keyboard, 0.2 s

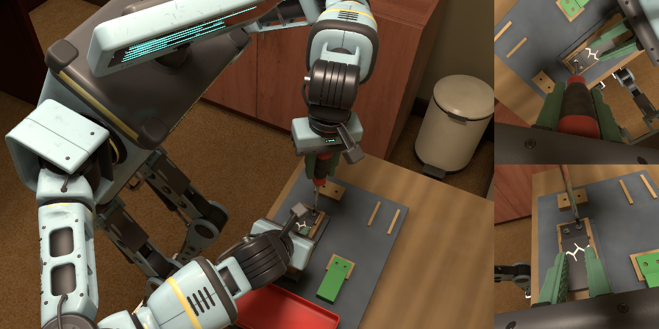R 97 891 568, 39 61 69, 87 -1 -49, 20. L 131 760 614, 0 100 0, -99 0 -16, 29. Base. Camera 1821, 0 77 64, 100 0 0

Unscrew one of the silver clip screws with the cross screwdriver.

L> d1 w1 e26 x29
